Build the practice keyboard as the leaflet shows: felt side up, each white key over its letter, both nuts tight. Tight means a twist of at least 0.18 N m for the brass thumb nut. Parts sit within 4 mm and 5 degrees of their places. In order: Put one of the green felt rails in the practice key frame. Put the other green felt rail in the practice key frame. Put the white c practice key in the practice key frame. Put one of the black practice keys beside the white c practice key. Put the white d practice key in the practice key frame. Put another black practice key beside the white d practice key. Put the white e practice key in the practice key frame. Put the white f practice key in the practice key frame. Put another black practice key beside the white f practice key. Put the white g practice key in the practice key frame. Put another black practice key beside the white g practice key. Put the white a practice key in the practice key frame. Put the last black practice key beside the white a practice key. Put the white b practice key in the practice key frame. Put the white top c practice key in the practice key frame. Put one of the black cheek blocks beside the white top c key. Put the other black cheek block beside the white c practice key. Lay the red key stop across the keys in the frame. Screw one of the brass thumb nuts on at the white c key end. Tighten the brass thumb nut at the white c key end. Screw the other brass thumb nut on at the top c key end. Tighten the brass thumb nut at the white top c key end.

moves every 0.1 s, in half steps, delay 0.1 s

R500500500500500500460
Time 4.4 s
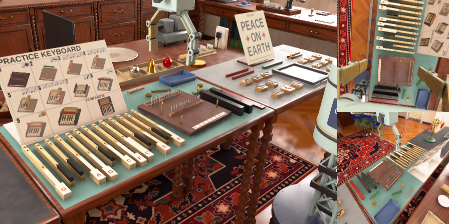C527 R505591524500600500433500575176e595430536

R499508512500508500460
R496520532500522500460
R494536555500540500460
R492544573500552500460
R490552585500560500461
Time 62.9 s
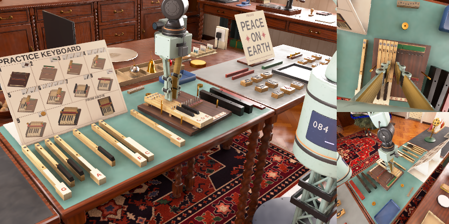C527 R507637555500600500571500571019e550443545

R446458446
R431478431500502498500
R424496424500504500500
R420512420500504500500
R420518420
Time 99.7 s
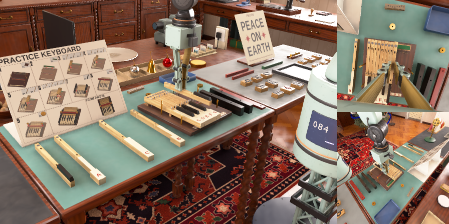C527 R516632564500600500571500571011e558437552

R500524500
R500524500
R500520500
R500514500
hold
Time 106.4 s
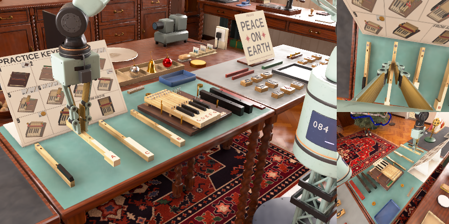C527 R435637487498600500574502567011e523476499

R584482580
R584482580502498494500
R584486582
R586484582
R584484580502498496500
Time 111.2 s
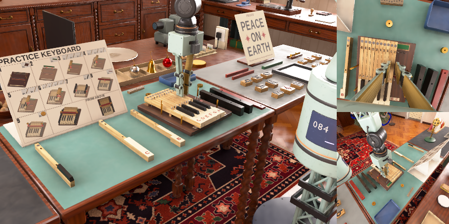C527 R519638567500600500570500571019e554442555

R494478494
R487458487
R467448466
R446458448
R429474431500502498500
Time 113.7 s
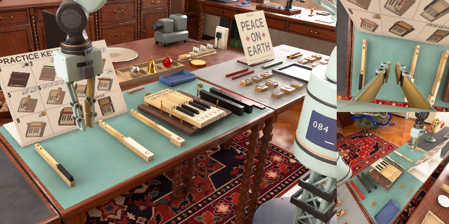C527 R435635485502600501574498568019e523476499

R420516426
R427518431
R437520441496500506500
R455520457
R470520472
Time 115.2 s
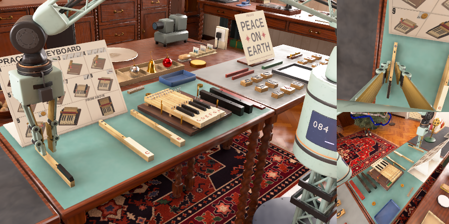C527 R412644463500600500575500566019e513502486

R500520500
R500514500
R500506500
hold
hold
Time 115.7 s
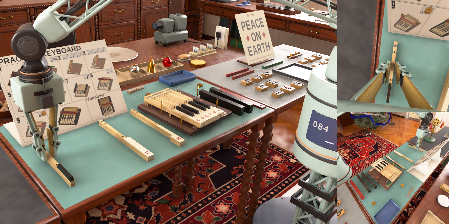C527 R412648463500600500575500566019e512505486

R500498500500500500481
hold
hold
hold
hold
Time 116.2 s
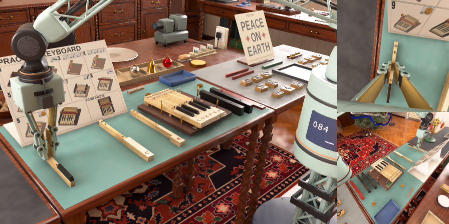C527 R412648463500600500575500566012e512505486

hold
R504490504
R513470511
R528452530
R552450550500498500500
R569460567500498498500
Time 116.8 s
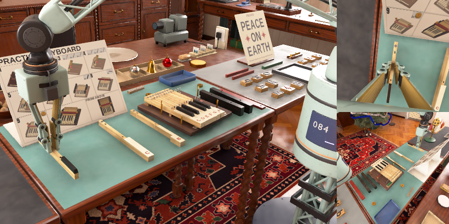C527 R416642467499600500575501566011e514498488

R578470574
R580478578
R582484580502498494500
R582484582
R580486580
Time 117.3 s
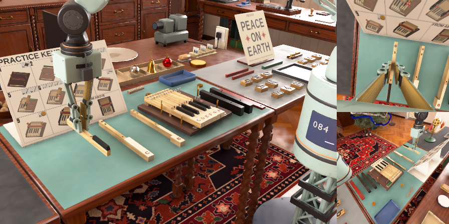C527 R436635486497600499574503568011e525474499

R580486580
R582486580
R582486582502498494500
R582486580
R580486580
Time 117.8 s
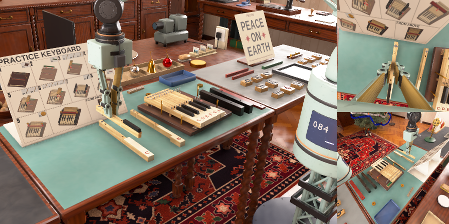C527 R457632507498600499573502568011e534458511

R580486580504498496500
R582486580
R582486580
R582486580
R580486580502498496500
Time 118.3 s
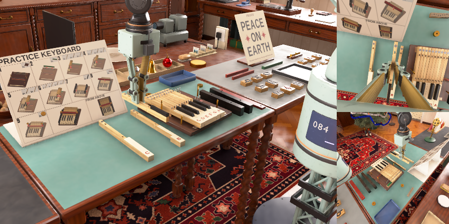C527 R478628527498600499572502569011e544446524

R580486580
R580486580
R580486582
R582488580
R582490580502498496500
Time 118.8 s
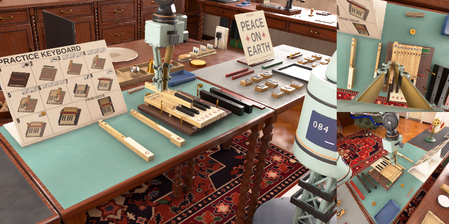C527 R499624548498600499572502570011e556437538

R582494580
R576504576
R567518567
R548530551
R528534530504498496500
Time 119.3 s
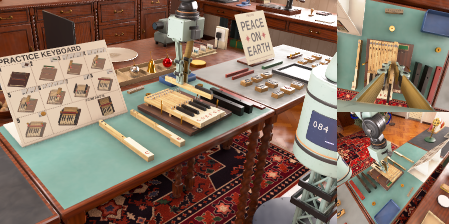C527 R519625566498600499571502571011e565432552

R511530513
R502520504
R500508500
hold
R500502500
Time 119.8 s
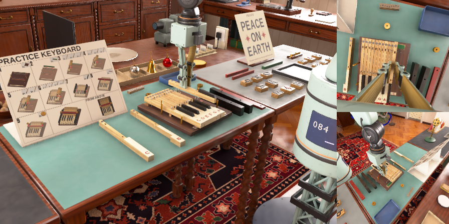C527 R521630569500600500570500571011e561435555

hold
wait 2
R498504500
R498510500502502502500
R498516500
R500520500
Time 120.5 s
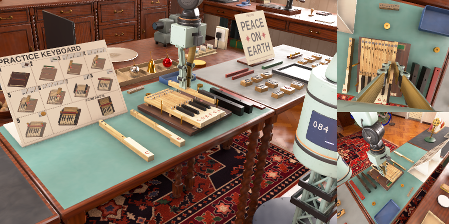C527 R521632569500600501571500571011e560436555

R500524502
R500526500
R500520500
R500514500
R500508500
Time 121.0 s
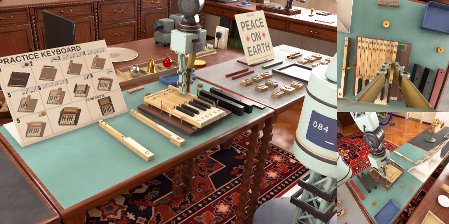C527 R521637569499600501571500571011e556440557

hold
hold
hold
R500498500500500500510
R500498500500500500507
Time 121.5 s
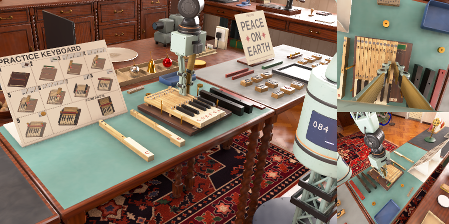C527 R521639569499600501571500571011e555441557

hold
hold
R498490498
R493470492
R478454480
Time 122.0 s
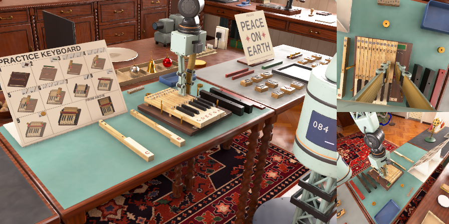C527 R521638569499600501571500571019e556441557

R463452461500502500500
R446460444
R435470433498504498500
R428482427
R426492425498502500500
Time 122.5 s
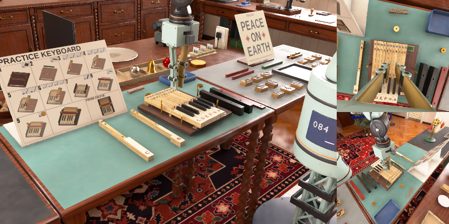C527 R511627558499600502572500569019e559435546

R428498423498502500500
R428504423
R428516427496502502500
R433532431496504502500
R446548444
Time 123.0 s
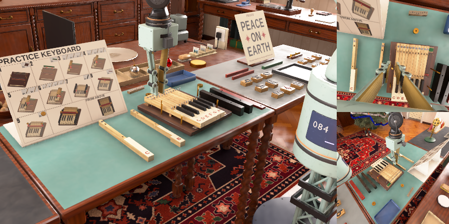C527 R492627539501600502573498568019e551440532

R461560459
R478558476
R489548491
R498532498
R500516502
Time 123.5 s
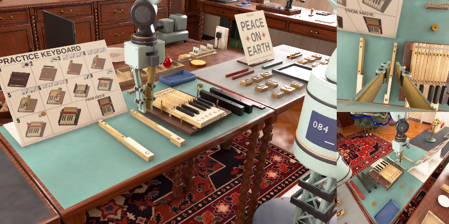C527 R483640530501600501574498567019e539452526

R500508500
hold
R502502500
hold
hold
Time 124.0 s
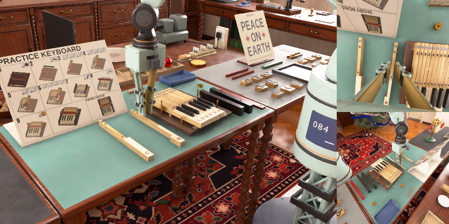C527 R483642530500600500574500567019e538453527

hold
R500510500
R502520502
R502526502
R502524500
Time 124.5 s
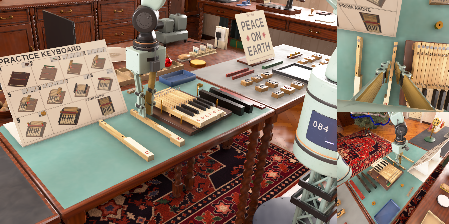C527 R483645530500600500574500567019e537454527

R500518498
R500514500
hold
hold
hold
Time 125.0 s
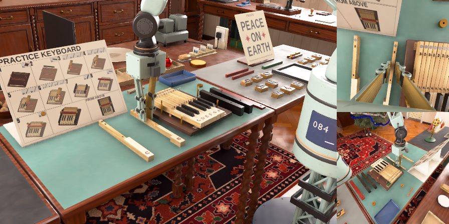C527 R483648530500600500574500567019e535457527

R500500500500500500481
hold
hold
hold
R500496500
R500476500
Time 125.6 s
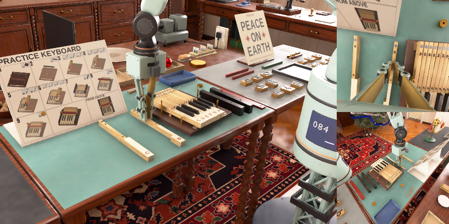C527 R483648530500600500574500567011e535457527

R502448502
R509420509
R517406519
R533408534
R550420550500498498500
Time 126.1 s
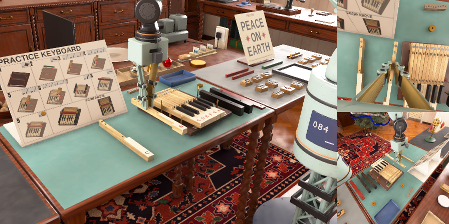C527 R485634532499600500574501567011e544447528

R563448567
R574474577500498496500
R576500580500496496500
R578512582502496496500
R579518584
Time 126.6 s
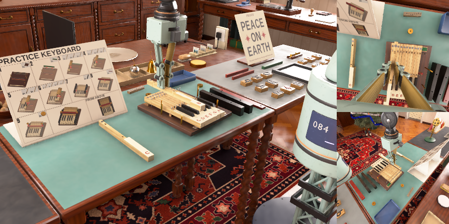C527 R501622548498600499573502569011e559434539

R578520582504498496500
R572522575
R563522563502496496500
R546522547
R528522530
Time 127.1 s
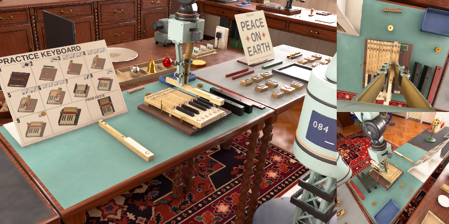C527 R520627568499600499571502570011e563433554

R513518513504500498500
R506512504
hold
R500502500
hold
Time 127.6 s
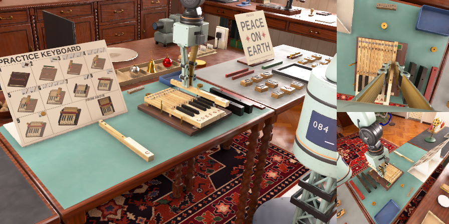C527 R523631572500600500570500571011e562435557

hold
R500504500
R500510500
R500516500
R502520500
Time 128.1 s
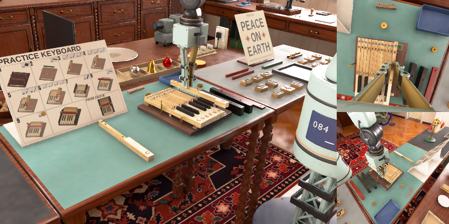C527 R523632572500600500570500571011e561436558

R500524500
R500524500
R500520500
R500514500
R500508500
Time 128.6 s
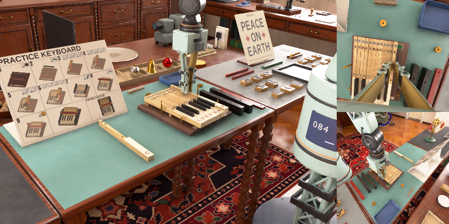C527 R523638572500600500570500571011e557440559

hold
hold
hold
R500500500500500500510
R500500500500500500507
hold
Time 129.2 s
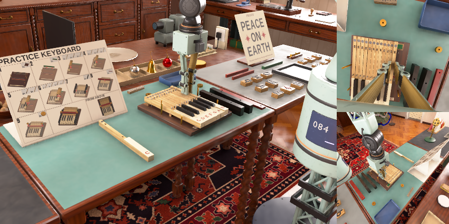C527 R523638572500600500570500571017e556441559

hold
R496488496
R487468489
R470454470
R448458446500502500500
R428472429
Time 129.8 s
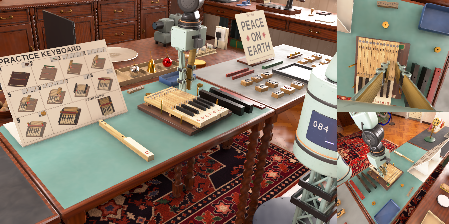C527 R521633569499600500570500571019e559437556

R420484420500502498500
R418496418498502500500
R415502416498504500500
R416502418
R416502418496502502500
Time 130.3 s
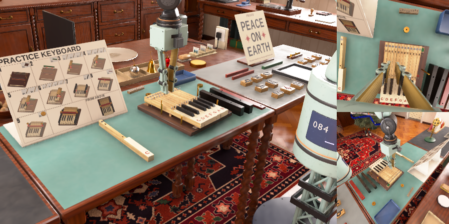C527 R501629549501600501572498569019e553439539

R416502418496502504500
R416502418496504504500
R415504416
R415504416
R418508418498502504500
